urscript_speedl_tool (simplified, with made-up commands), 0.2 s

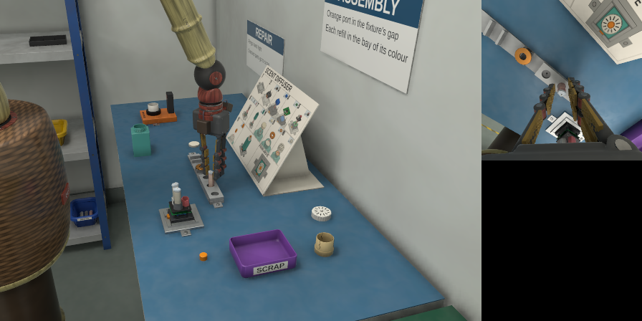R -75 603 1143, 0 100 0, 87 0 -49, 29. Base. Camera 670, 0 45 89, 100 -1 0

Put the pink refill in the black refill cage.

speedl(in_tool([0.000, 0.000, 0.000, 0.00, 0.00, 0.00]), a=5)
rq_move(227)
set_base([0.000, 0.000, 0.00])
